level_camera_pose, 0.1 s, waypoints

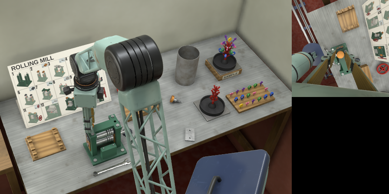R -168 1411 1121, 0 100 0, 3 0 100, 42. Base. Camera 1611, 3 74 67, 100 -4 0
R458853530500600500503500600042 B500500500

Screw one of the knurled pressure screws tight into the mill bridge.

R458853530500600500469500595042
